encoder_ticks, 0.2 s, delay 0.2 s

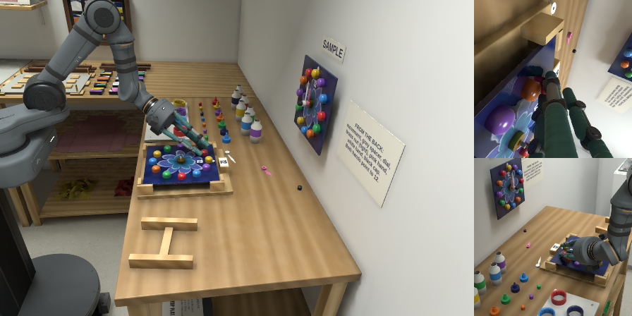R joints -45 30 34 141 66 -67 -136, 628 40 56, 75 -45 -49, 66 62 44, 27. Torso joints 644. Camera 551 -884 591, 18 83 -52, 98 -17 6
1539,2390,2436,3649,2801,1286,500,27,644

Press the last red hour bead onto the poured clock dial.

1547,2383,2405,3652,2803,1329,460,19,643
